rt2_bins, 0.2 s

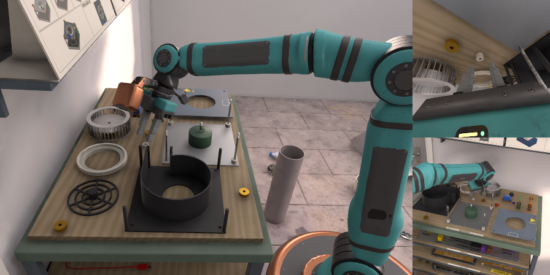R 733 -136 61, 29 37 -88, -78 62 0, 34. Camera 528 585 560, 3 -83 -56, -99 -8 7

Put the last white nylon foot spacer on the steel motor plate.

0 128 129 117 128 128 128 176
